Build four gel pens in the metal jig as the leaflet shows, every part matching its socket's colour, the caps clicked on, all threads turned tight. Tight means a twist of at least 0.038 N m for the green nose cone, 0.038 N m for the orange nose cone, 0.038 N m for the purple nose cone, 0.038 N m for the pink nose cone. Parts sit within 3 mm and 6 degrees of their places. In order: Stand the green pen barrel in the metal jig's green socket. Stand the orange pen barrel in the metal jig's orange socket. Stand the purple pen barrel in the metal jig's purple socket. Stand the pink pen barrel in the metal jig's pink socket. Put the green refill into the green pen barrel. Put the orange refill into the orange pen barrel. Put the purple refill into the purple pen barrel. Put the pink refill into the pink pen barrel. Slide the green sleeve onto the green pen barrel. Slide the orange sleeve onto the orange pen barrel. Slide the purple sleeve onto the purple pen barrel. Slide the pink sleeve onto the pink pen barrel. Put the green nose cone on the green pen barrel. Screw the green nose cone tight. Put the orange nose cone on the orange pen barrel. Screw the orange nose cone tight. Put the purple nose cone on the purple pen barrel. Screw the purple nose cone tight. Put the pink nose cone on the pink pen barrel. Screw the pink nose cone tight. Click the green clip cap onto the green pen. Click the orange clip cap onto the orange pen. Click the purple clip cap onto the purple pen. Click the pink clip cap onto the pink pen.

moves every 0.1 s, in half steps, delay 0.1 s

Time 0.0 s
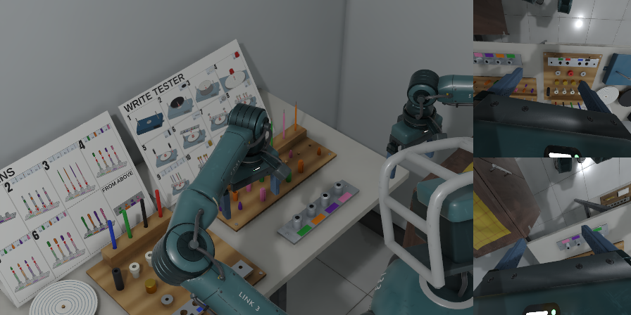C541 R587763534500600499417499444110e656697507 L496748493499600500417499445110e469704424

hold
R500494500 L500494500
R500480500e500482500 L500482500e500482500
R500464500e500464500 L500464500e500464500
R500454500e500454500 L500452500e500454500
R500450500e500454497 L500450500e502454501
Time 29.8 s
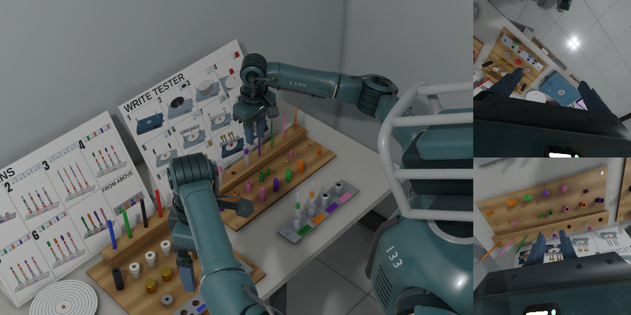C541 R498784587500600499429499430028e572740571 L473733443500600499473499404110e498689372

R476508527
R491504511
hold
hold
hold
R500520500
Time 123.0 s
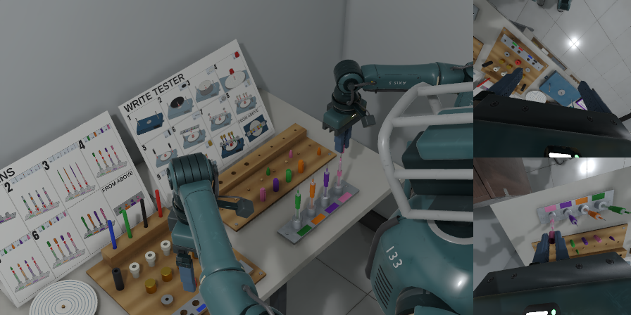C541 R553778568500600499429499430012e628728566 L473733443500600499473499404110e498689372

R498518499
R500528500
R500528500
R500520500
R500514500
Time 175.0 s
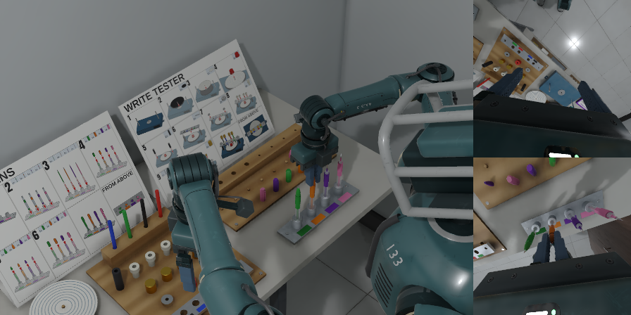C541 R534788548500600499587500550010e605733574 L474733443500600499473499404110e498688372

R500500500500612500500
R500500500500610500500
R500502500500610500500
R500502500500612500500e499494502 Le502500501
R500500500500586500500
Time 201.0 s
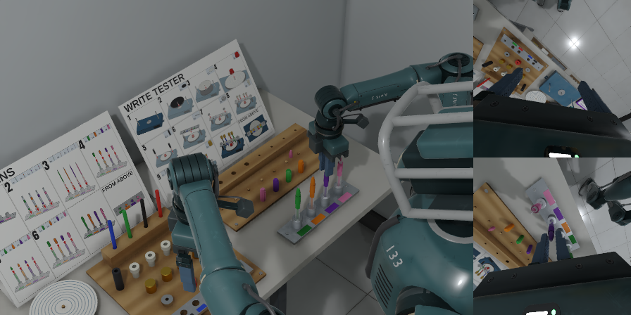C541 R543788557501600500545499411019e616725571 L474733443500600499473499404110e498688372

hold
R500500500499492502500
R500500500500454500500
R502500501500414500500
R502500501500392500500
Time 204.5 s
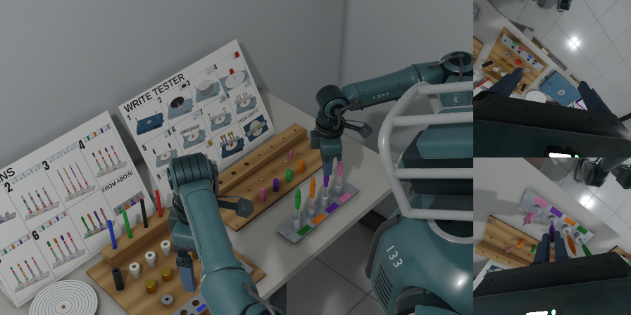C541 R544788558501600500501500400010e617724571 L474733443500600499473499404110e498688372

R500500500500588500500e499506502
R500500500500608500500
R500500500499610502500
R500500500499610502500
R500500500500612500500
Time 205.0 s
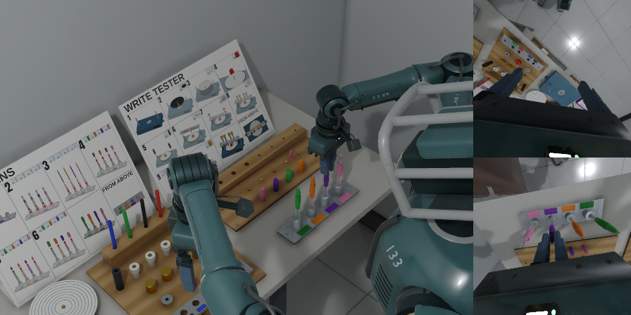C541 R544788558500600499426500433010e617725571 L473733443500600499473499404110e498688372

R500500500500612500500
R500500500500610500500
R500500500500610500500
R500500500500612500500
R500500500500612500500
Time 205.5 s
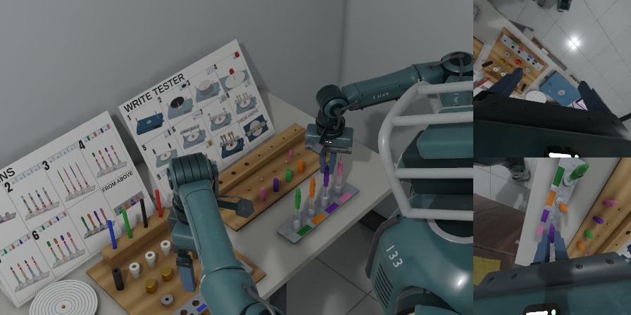C541 R544788558501600499404501529010e617724571 L474733443500600499473499404110e498688372

R500500500500612500500e502506501
R500500500500610500500
R500500500500610500500
R500500500500610500500
R500500500500610500500
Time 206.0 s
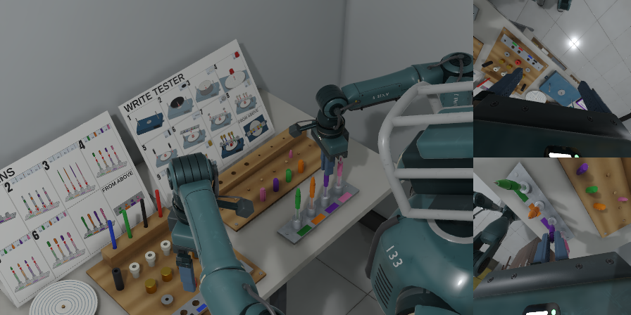C541 R544788558501600499476501597010e617725571 L473733443500600499473499404110e498688372

R500502500500612500500
R500502500500612500500
R500500500500610500500
R500500500500610500500
R500500500500610500500
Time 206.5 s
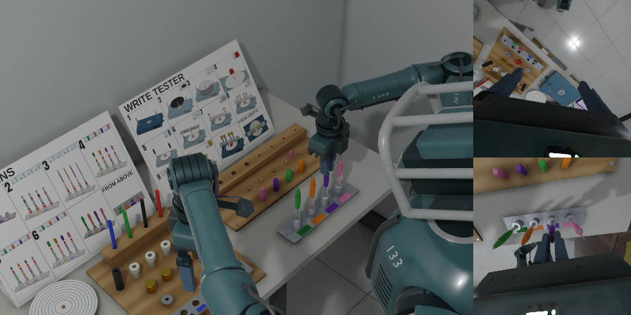C541 R544788558500600499572500570010e617725571 L473733443500600499473499404110e498688372

R500500500500610500500
R500500500500612500500
R500502500500612500500
R500502500500612500500e499508502
R500500500500610500500
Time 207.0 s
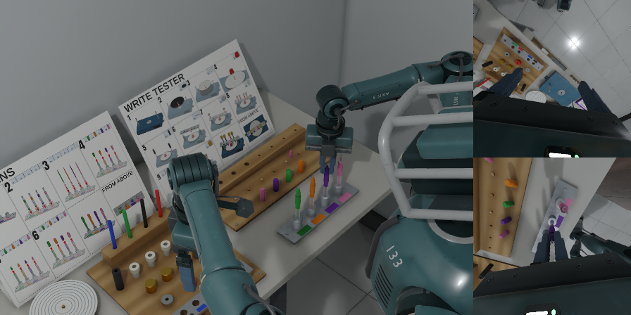C541 R544788558500600499596499473010e617724571 L474733443500600499473499404110e498688372

R500500500500610500500
R500502500500604500500
R498502499500566500500
R500500500500524500500
hold
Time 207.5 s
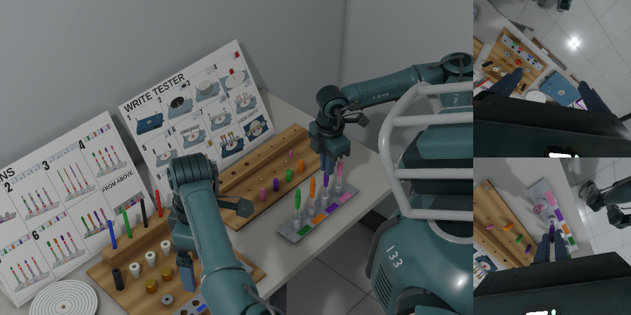C541 R544788558501600500548499412010e617725571 L474733443500600499473499404110e498688372

hold
R500500500500500500510
R500500500500500500505
R500500500500492500500
R500500500500454500500
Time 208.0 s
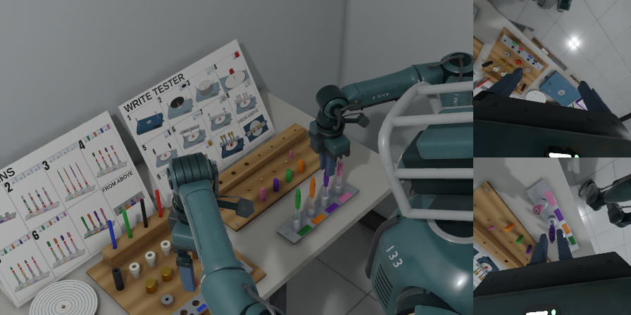C541 R544788558500600499548499412015e617725571 L473733443500600499473499404110e498688372

R500500500500412500500
R500500500500392500500
R500500500500390500500
R500500500500390500500
R500500500500388500500
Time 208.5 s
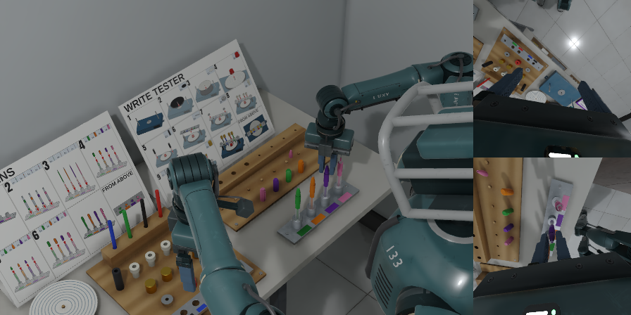C541 R544788558500600499597499477015e617725571 L474733443500600499473499404110e498688372

R500500500500390500500
R500500500500390500500
R500500500500390500500
R500500500500390500500
R500500500500388500500e502506501
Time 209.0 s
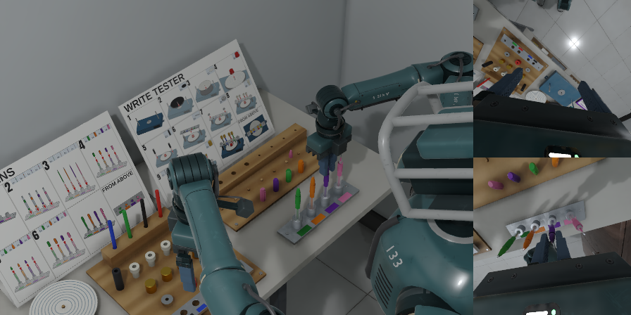C541 R544788558501600499569500572015e617724571 L473733443500600499473499404110e498688372

R500500500500390500500
R500500500500390500500
R500500500500388500500
R500500500500388500500
R500500500500390500500
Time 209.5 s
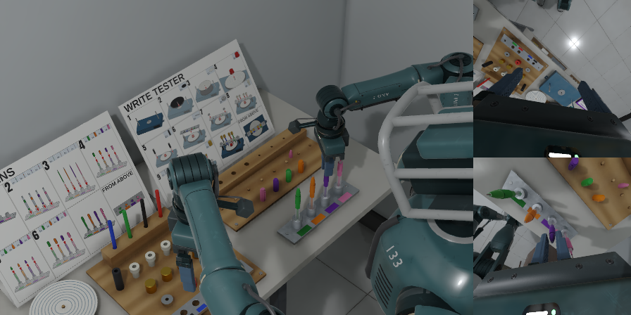C541 R544788558500600499473501596015e617725571 L473733443500600499473499404110e498688372

R500500500500390500500
R500500500500390500500
R500500500500390500500
R500500500500390500500
R500500500500388500500
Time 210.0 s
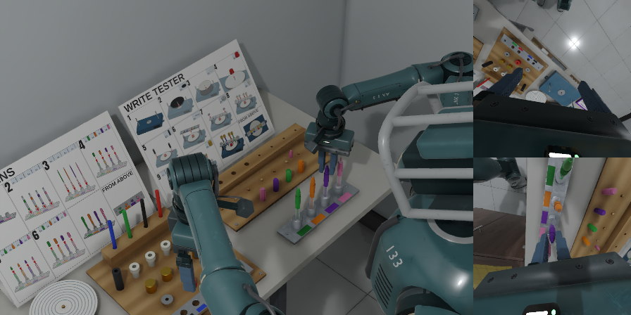C541 R544788558500600500404500527015e617724571 L474733443500600499473499404110e498688372

R500500500500388500500
R500500500500390500500
R500500500500390500500e499508502
R500500500501390498500
R500500500500390500500
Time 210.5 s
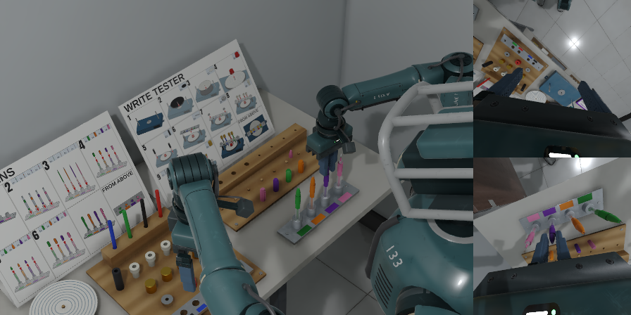C541 R544788558500600499427500431015e617725571 L474733443500600499473499404110e498688372

R500500500500388500500
R500500500500398500492
R500500500501436498500
R500500500500476500500
hold
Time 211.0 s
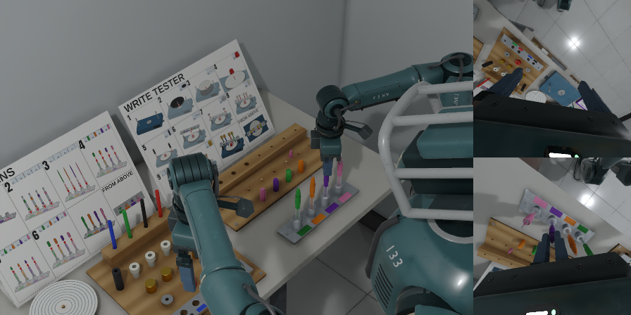C541 R544788558500600500499500400011e617725571 L474733443500600499473499404110e498688372

R500500500500508500500
R500500500500546500496
R500500500500588500500
R500500500500608500500
R500500500500610500500
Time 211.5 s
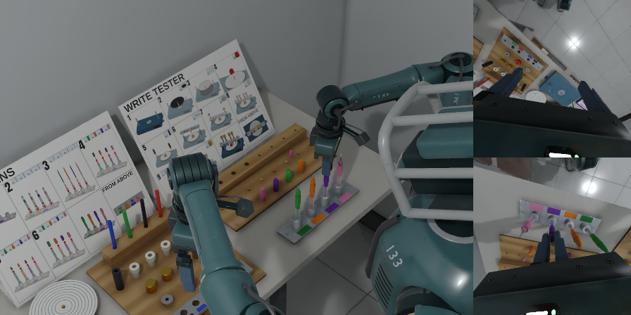C541 R544788558500600499457500410010e617725571 L473733443500600499473499404110e498688372

R500500500500610500500
R500500500500610500500
R500500500500610500500
R500500500500612500500
R500500500500612500500
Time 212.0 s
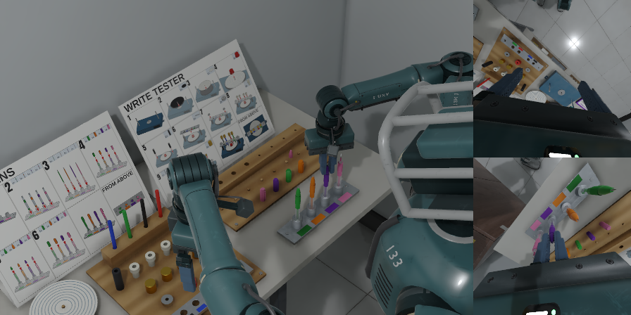C541 R544788558501600500400501490010e617724571 L473733443500600499473499404110e498688372

R500500500500610500500e502506501
R500500500500610500500
R500500500500612500500
R500500500500612500500
R500500500500612500500
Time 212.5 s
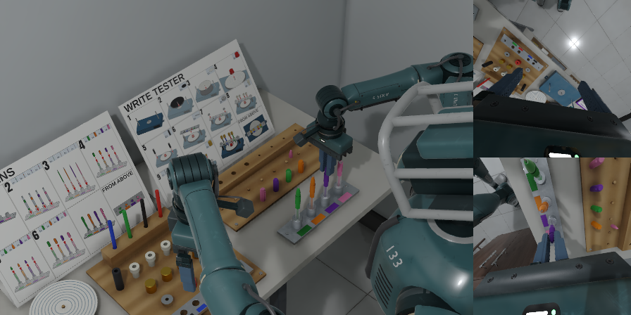C541 R544788558501600499441501581010e617725571 L473733443500600499473499404110e498688372

R500500500500610500500
R500500500502612501500
R500500500502610501500
R500500500500610500500
R500500500500610500500
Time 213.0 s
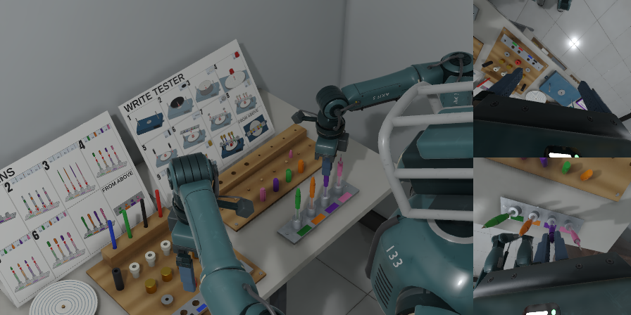C541 R544788558500600500539500592010e617725571 L474733443500600499473499404110e498688372

R500500500500612500500
R500500500500612500500
R500500500499610502500e504508501
R500500500500612500500
R498500499500612500500
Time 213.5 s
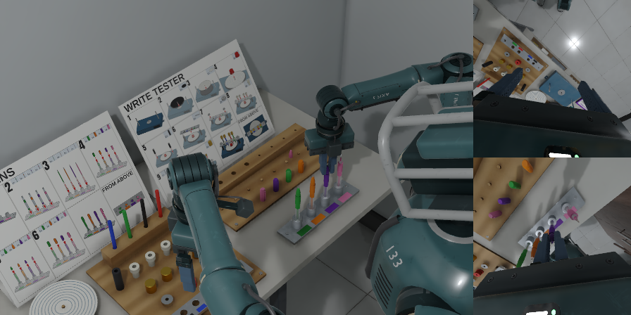C541 R544788558500600499599500513010e617725571 L473733443500600499473499404110e498688372

R500502500500610500500
R500502500500610500500
R500500500500612500500
R500500500500604500500
R500500500500566500500
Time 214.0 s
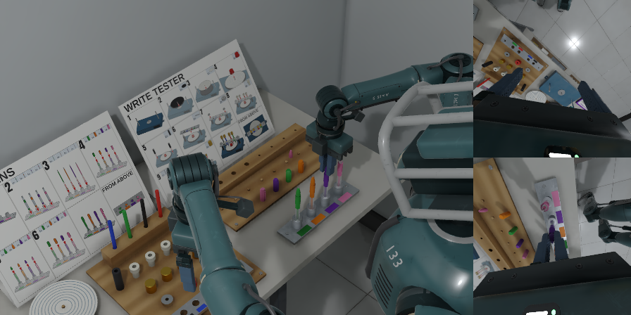C541 R544788558501600499562499422010e617725571 L474733443500600499473499404110e498688372

hold
R500500500500504500500
hold
hold
R500500500500500500510
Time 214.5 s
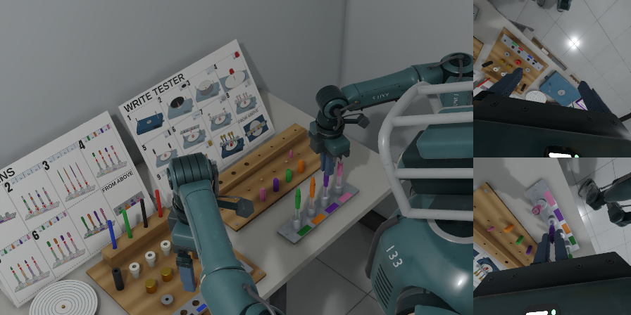C541 R544788558501600499546499411010e617725571 L473733443500600499473499404110e498688372

R500500500500500500505
hold
hold
R500500500500492500500
R500500500500452500500
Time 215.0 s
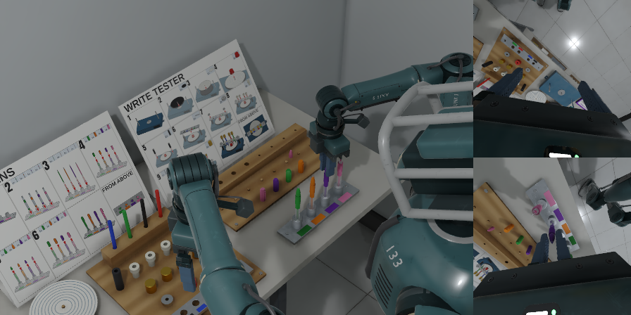C541 R544788558501600499547499412015e617725571 L473733443500600499473499404110e498688372

R500500500500410500500
R500500500500390500500
R500500500500388500500
R500500500500386500500
R500500500500384500500
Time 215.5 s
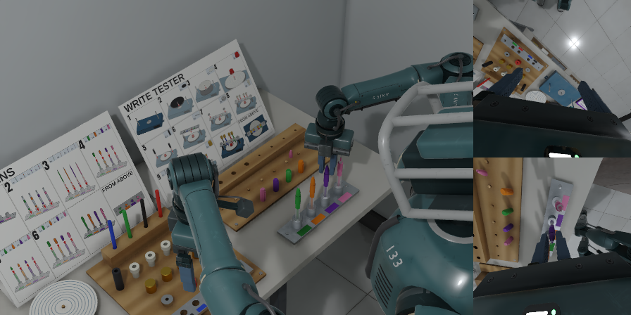C541 R544788558501600499598499478015e617725571 L474733443500600499473499404110e498688372

R500500500500386500500
R500498500500386500500
R500498500500386500500
R500500500500386500500
R500502500500386500500
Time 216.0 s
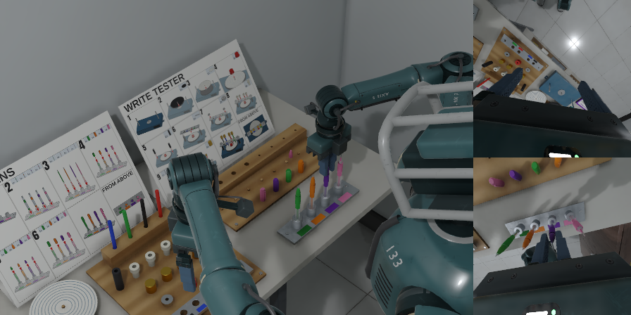C541 R544788558501600499567500575015e617724571 L474733443500600499473499404110e498688372

R500500500500386500500
R500500500500386500500e502506501
R500500500500388500500
R500500500500386500500
R500500500500386500500
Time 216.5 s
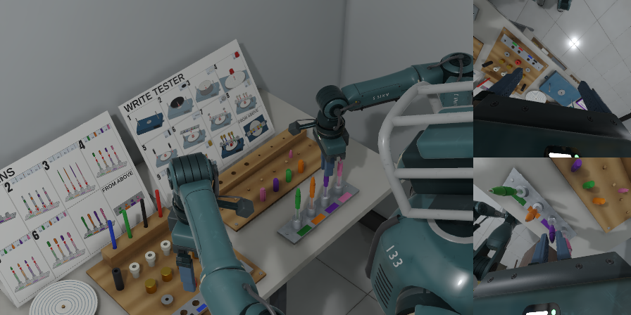C541 R544788558500600500467500595015e617725571 L474733443500600499473499404110e498688372

R500500500500386500500
R500500500500386500500
R500500500500386500500
R500500500500386500500
R500500500500386500500
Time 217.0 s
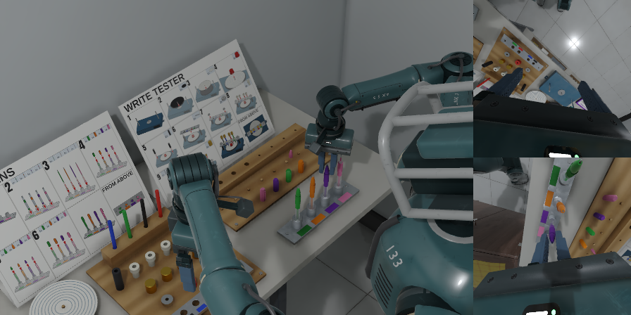C541 R544788558500600500402500517015e617725571 L474733443500600499473499404110e498688372

R500500500501386498500
R500500500501386498500
R500500500500394500492
R500500500500434500500
R500500500500474500500
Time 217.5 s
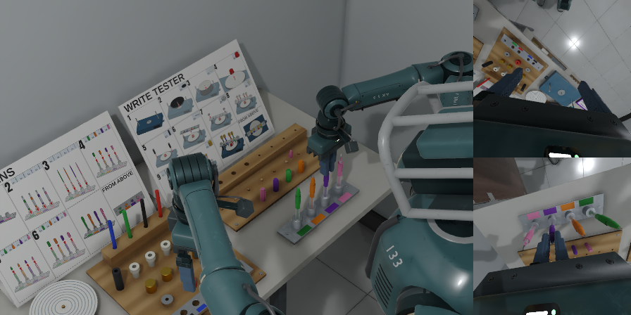C541 R544788558500600500432500427011e617724571 L473733443500600499473499404110e498688372

hold
R500500500500508500496
R500500500500548500500
R500500500500588500500e499508502
R500500500500608500500
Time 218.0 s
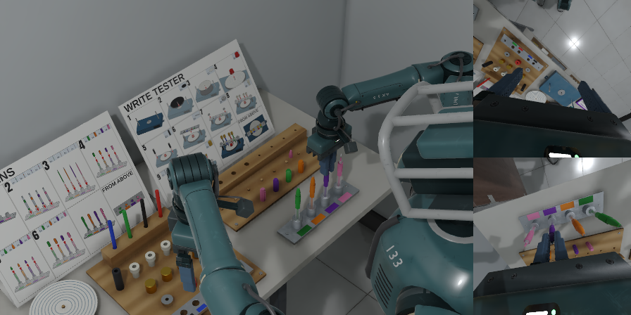C541 R544788558500600500419500441010e617724571 L474733443500600499473499404110e498688372

R500500500500612500500
R500500500500612500500
R500500500499612502500
R500500500499610502500
R500500500500612500500
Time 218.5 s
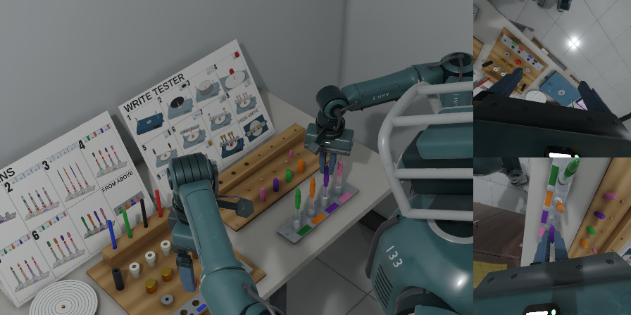C541 R544788558500600499408500540010e617725571 L473733443500600499473499404110e498688372

R500500500500612500500
R500500500500612500500
R500500500500612500500
R500500500500612500500
R500500500500612500500
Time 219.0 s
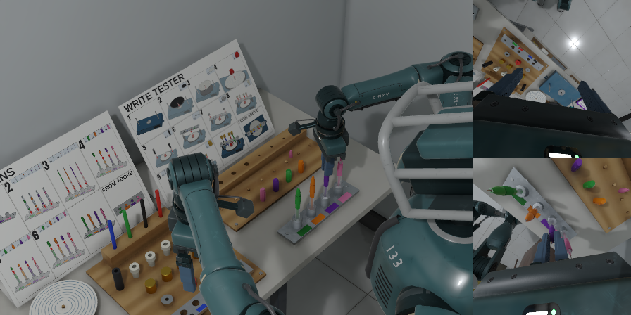C541 R544788558501600499488501599010e617724571 L474733443500600499473499404110e498688372

R500500500500612500500
R500498500500612500500e502506501
R500498500500612500500
R500498500502612501500
R500500500502612501500
